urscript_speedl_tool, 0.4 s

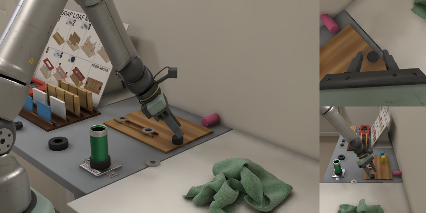R 46 565 1251, 58 81 6, 10 0 -99, 50. Camera 619, 0 37 93, 100 1 0

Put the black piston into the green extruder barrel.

speedl(in_tool([-0.015, -0.003, 0.018, 0.00, 0.00, 0.00]), a=5)
rq_move(139)
